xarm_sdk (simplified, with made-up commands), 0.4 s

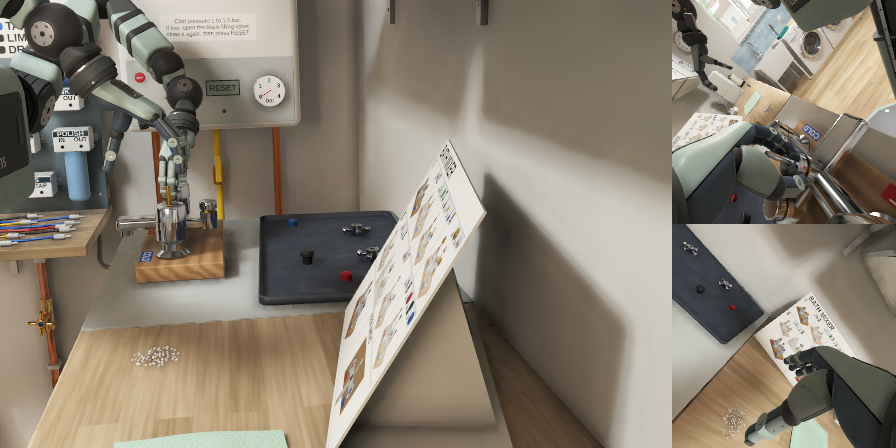R 401 -209 249, 0 0 -100, 100 0 0, 81, tips 13 -10 103, 18 89 104, 3 90 105, -11 90 102. L 347 174 127, -3 -7 -100, -3 100 -6, 34, tips 13 -17 104, 20 -63 105, 5 -63 105, -8 -33 54. Base. Camera 663 -1212 433, -1 97 -26, 100 0 -2
right.set_servo_cartesian([401.2, -208.5, 249.0, -179.9, 0.1, 90.0])
right.set_gripper_position(850)
right.move_thumb(12.5, -10.3, 103.3)
right.move_index(17.7, 89.0, 104.3)
right.move_middle(3.3, 89.6, 105.3)
right.move_ring(-10.5, 89.9, 102.2)
left.set_servo_cartesian([347.0, 174.4, 127.2, -176.3, -1.9, -178.1])
left.set_gripper_position(353)
left.move_thumb(13.0, -16.8, 104.5)
left.move_index(20.3, -62.9, 105.4)
left.move_middle(5.1, -62.8, 105.2)
left.move_ring(-8.1, -33.3, 53.6)
base.move(0.0, 0.0, 0.0)

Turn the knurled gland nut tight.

right.set_servo_cartesian([402.4, -209.6, 248.3, -180.0, 0.0, 90.0])
left.set_servo_cartesian([348.5, 173.9, 126.7, -176.1, -1.3, -186.3])
left.set_gripper_position(160)
left.move_thumb(13.9, -28.0, 102.7)
left.move_index(19.6, -55.7, 104.7)
left.move_middle(5.0, -57.1, 104.0)
left.move_ring(-8.1, -33.4, 54.4)
base.move(-0.1, 0.0, 0.0)
